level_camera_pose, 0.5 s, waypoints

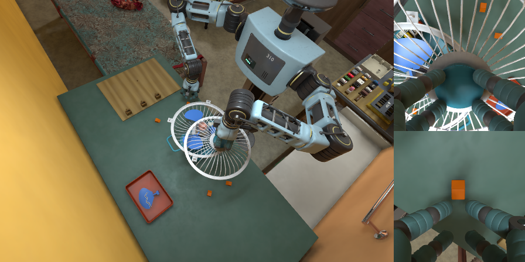R 60 898 662, -1 100 0, -97 -1 23, 11, tips 18 -14 131, 19 14 131, -19 14 131, -19 -14 131. L 162 632 279, 0 100 -1, -15 -1 -99, 27, tips 19 21 130, 19 -22 130, -19 -22 130, -19 22 131. Base. Camera 971, 10 89 43, 99 -11 0
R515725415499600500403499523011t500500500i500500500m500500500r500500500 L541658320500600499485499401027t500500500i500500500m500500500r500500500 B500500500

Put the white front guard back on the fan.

R515725416499600500403499523012i500501500m500500499 L528661345500600500485500401012t500490497i500517494m500516495r500483494
